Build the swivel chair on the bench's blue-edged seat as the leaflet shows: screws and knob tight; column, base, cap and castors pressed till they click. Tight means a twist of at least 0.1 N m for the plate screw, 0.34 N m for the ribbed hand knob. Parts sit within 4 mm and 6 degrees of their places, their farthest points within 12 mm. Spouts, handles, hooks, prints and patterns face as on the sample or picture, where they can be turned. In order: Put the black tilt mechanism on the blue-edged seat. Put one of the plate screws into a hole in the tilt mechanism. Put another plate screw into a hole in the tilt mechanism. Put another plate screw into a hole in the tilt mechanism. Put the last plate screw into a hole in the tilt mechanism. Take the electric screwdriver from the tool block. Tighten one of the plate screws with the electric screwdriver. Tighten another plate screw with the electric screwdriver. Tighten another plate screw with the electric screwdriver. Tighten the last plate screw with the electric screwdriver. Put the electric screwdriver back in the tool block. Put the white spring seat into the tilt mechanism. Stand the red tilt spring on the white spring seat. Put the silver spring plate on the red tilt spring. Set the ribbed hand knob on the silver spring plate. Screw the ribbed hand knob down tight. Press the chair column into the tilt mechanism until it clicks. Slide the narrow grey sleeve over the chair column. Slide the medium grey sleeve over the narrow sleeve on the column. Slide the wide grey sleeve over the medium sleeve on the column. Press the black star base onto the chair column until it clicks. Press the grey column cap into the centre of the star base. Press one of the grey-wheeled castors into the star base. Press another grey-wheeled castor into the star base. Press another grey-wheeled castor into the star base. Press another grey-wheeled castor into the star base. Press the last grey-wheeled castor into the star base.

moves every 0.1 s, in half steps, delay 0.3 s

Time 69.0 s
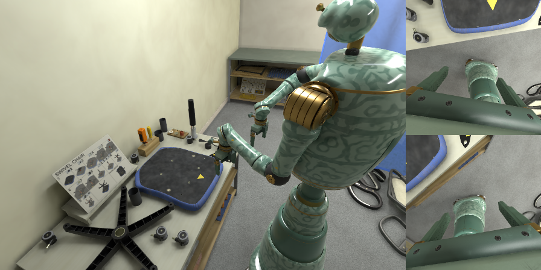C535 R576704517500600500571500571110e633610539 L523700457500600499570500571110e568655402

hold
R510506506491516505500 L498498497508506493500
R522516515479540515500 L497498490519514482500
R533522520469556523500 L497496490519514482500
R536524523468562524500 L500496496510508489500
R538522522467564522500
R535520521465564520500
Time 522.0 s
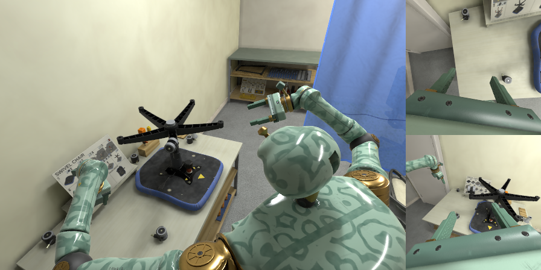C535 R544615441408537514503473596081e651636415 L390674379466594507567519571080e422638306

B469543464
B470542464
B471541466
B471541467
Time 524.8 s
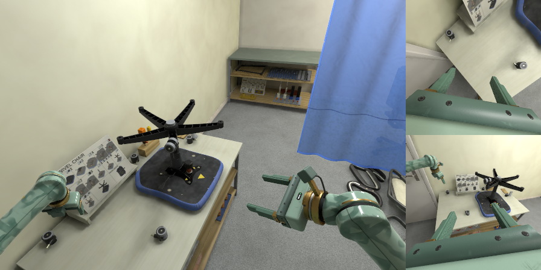C535 R533615345430537561554473579081e609636265 L369674375475594524595519524080e357638296

B496505495
B497504497
hold
hold
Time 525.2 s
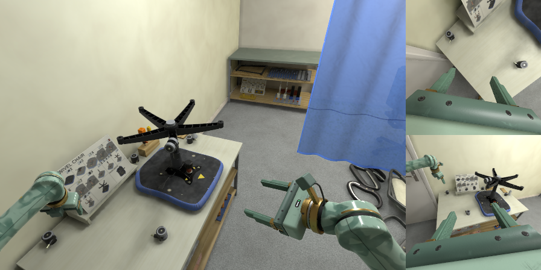C535 R531615341431537562556473578081e605636260 L368674375475594525596519522080e354638296

hold
hold
hold
hold
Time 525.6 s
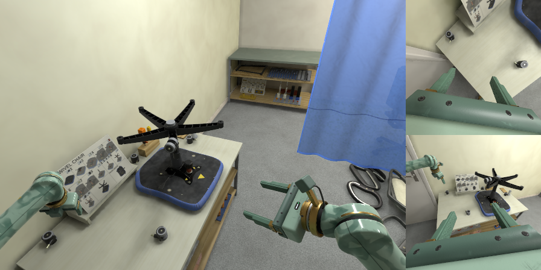C535 R531615340432537563557473578081e604636258 L368674375476594525596519521080e353638296

B500501499
B500508494
B501518486
B501530478
B501539472
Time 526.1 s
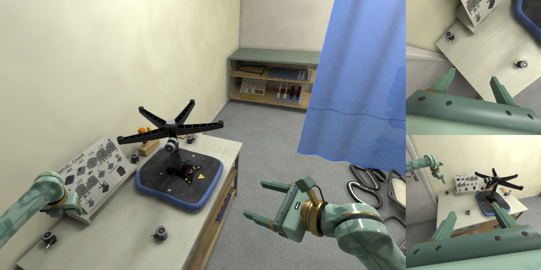C535 R531615340432537563557473578081e604636258 L368674375476594525596519521080e353638297

B502546467
B503549463
B503550462
B502548464
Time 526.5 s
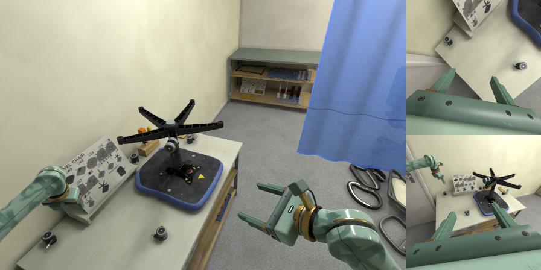C535 R527615339435537567561473574081e595636253 L366674383477594527597519516080e347638306

B502544468
B502536473
B501526480
B500515489
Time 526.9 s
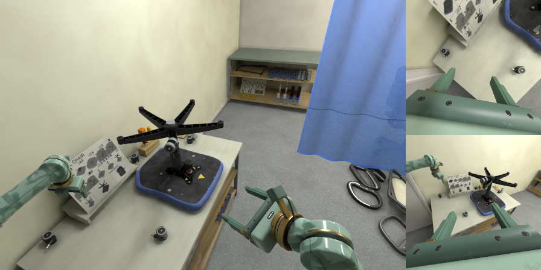C535 R518615337443537573569473567081e577636244 L364674399480594529598519505080e336638324

hold
hold
hold
hold
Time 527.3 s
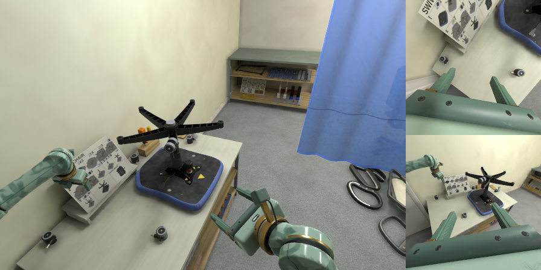C535 R513615337448538577573473563081e566636240 L363675408482594530598519499080e331638334

hold
hold
hold
hold
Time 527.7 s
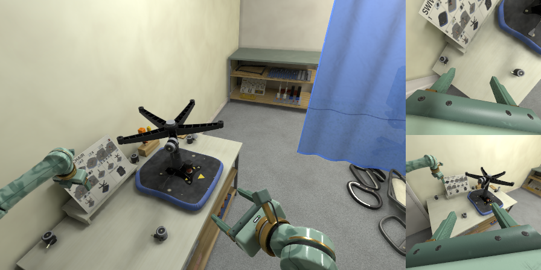C535 R513615336448537577573473563081e566636240 L363674408482594530598519499080e331638334

hold
hold
R500504500 L500504500
R500514500e501514502 L500514500e499514503
R500524500e502526503 L500524500e499526503
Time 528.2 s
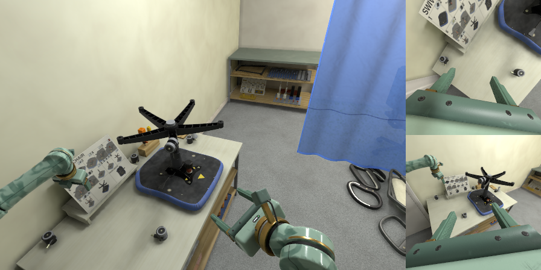C535 R513615336448537577573473563081e566636240 L363674408482594530598519499080e331638334

R501534502e505534504 L500534500e498534504
R501540502e505540504 L500540500e496538505
R500548500e506546503 L500548500e496544505
R500554500e505550501 L500552500e496546505
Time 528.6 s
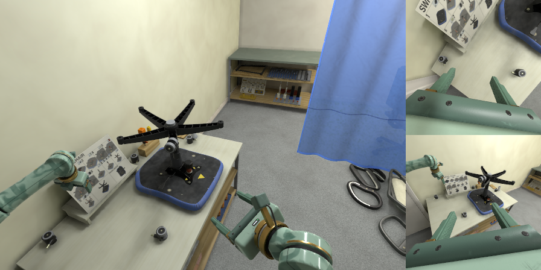C535 R513619337448537577573473563081e566639240 L363678408482594530598519499080e330641335

R500550500498500501500e505548501 L500552500498500501500e496546505
R499544498e506544503 L499546498e496542505
R499540498e506542503 L499540498e496540505
R500542500e506542503 L502542499e495540503
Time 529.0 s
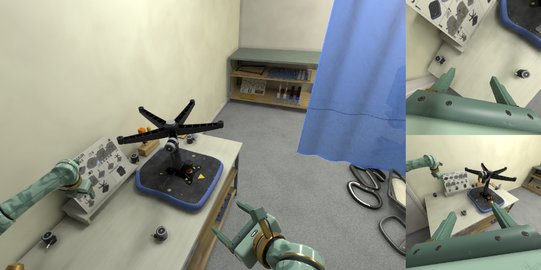C535 R514631337448538577573473563081e567649241 L363689408482594530598519499080e329650335

R500540500e506540503 L500540500e496540505
R500538500e507540505 L500538500e496540505
R499540498e507542505 L499540498e495540503
R499544498e508542502 L499544498e495540503
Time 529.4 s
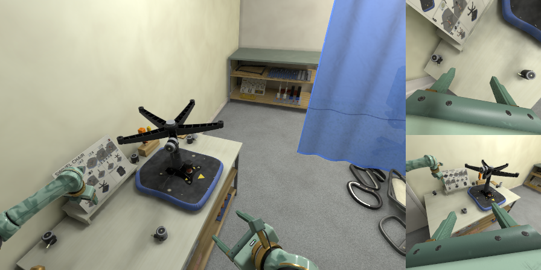C535 R514640337448538576573474563081e569658241 L363699408481594529598520499080e329659336

R500542500e506540503 L500542500e496540505
R500536500e507538505 L500536500e496538505
R499538498e507540505 L500538500e496538505
R499542498e506542503 L499542498e495538503
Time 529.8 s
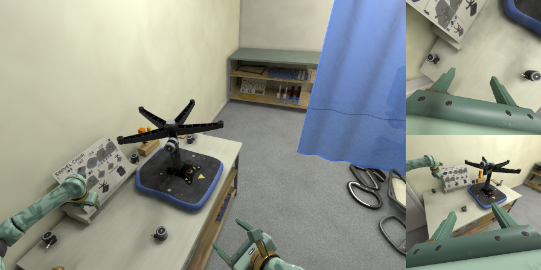C535 R514649337448538576573474563081e570667242 L363708408481594529598520499080e327667337

R500540500e506538503 L501540497e495536503
R499538498e508536502 L499538498e495536503
R499536498e507536505 L500536500e496536505
R499538498e507538505 L500538500e496536505
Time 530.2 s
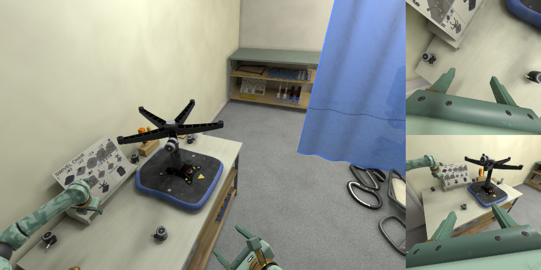C535 R514658337448538576573474563081e572676243 L363717408481594529598520499080e326676338

R499538498e508538502 L499538498e495536503
R499538498e508538502 L499538498e495536503
R499536498e508538502 L499538498e495534503
R499534498e506536503 L499534498e494534501
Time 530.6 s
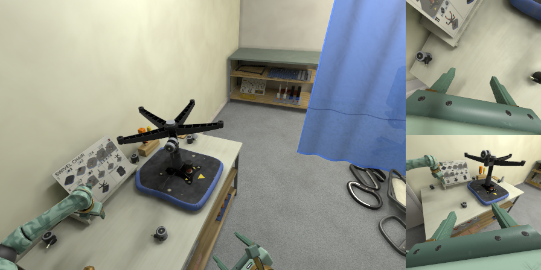C535 R514666337448538576573474563081e573684243 L363725408481594529598520499080e325683339

R498528497e506532503 L499526498e494530501
R497520495502500499500e507528508 L499518498502500499500e495526503
Re506518506 L499508498e496516500
R498500497
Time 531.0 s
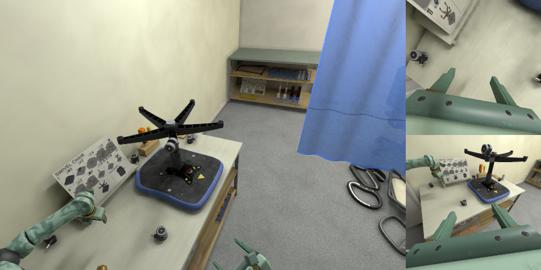C535 R514674337448538576573474563081e575692244 L363733408482594529598520499080e324691339

R500496496
hold
hold
hold
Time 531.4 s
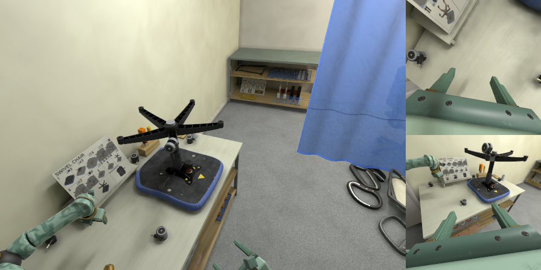C535 R513675336448537577573473563081e576695245 L363734408482594530598519499080e323694339

L444514500511472503500
L390528502522444506500
L367534502529434506500
L368532501530434508500
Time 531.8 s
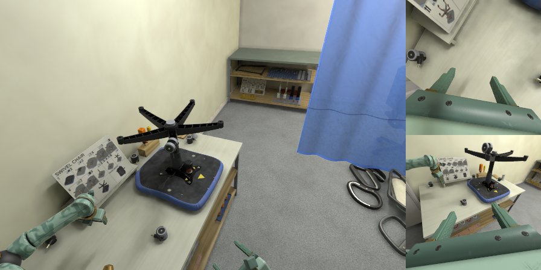C535 R513675336448537577573473563081e576695245 L362734408481593531598519501080e323694339

L368532501528432509500
L370532500528432509500
L369532498528434509500
L368532496528434509500
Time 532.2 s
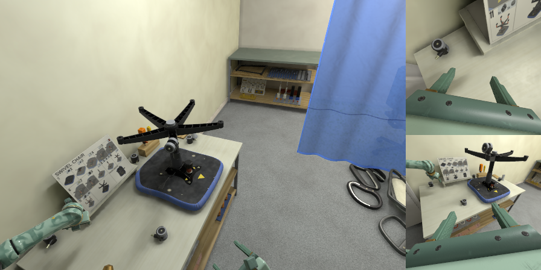C535 R513675336448537577573473563081e576695245 L334741408460585534584519550080e317687330

L370532495528432509500
L379532495528436509500
L424520496517460506500
L473506497506486503500
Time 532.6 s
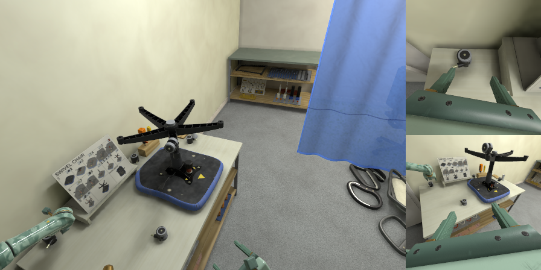C535 R513675336448537577573473563081e576695245 L306748408440575526549509587080e316685328

hold
hold
L481530507500492500500
L461558513500486500500
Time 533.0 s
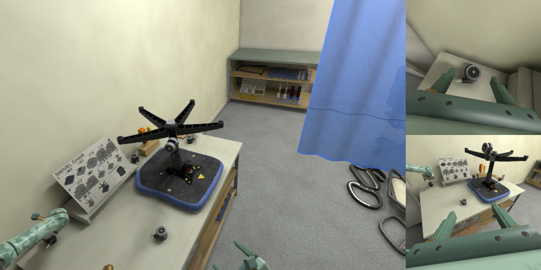C535 R513675336448537577573473563081e576695245 L293752407432571518526501597080e317689330

L464562514500490500500
L473548509502496499500
L481534504
L488526503500500500500
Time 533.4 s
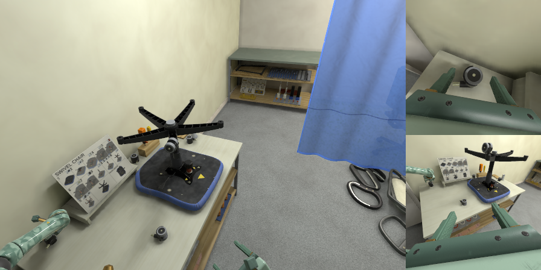C535 R513675336448538577573473563081e576695245 L288760409431571514520501598080e319694333

L494514501
hold
hold
L500500500500500500460
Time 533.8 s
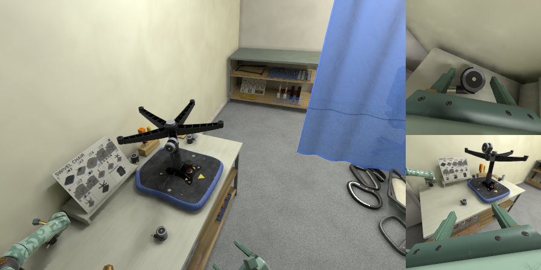C535 R513675336448537577573473563081e576695245 L284767410431571513519500598080e321699335

L500500500500500500460
L500500500500500500460
L500498500500500500460
L499496498500500500490
